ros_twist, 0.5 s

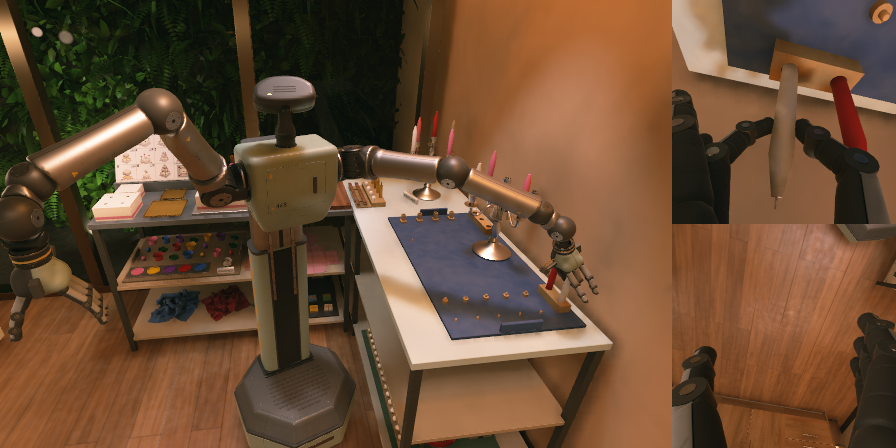R 439 -630 361, 0 0 -100, 0 100 0, 126, tips 0 -75 145, 23 74 147, 0 74 147, -23 74 147. L 631 749 133, 8 43 -90, -99 16 -1, 14, tips 0 17 144, 23 -87 141, 0 -15 145, -23 -78 145. Base. Camera 1221 -414 914, -78 40 -48, 45 89 1

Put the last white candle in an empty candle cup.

right_twist: {linear: {x: 0.000, y: 0.000, z: 0.000}, angular: {x: 0.00, y: 0.00, z: 0.00}}
right_gripper: {position: 0.126}
right_thumb: {thumb_x: 0.000, thumb_y: 0.000, thumb_z: 0.000}
right_index: {index_x: 0.000, index_y: 0.000, index_z: 0.000}
right_middle: {middle_x: 0.000, middle_y: 0.000, middle_z: 0.000}
right_ring: {ring_x: 0.000, ring_y: 0.000, ring_z: 0.000}
left_twist: {linear: {x: 0.014, y: -0.008, z: 0.166}, angular: {x: 0.00, y: 0.00, z: -0.04}}
left_gripper: {position: 0.000}
left_thumb: {thumb_x: 0.000, thumb_y: 0.000, thumb_z: 0.000}
left_index: {index_x: 0.000, index_y: 0.000, index_z: 0.000}
left_middle: {middle_x: 0.000, middle_y: 0.000, middle_z: 0.000}
left_ring: {ring_x: 0.000, ring_y: 0.000, ring_z: 0.000}
cmd_vel: {linear: {x: 0.000, y: 0.000}, angular: {z: 0.000}}
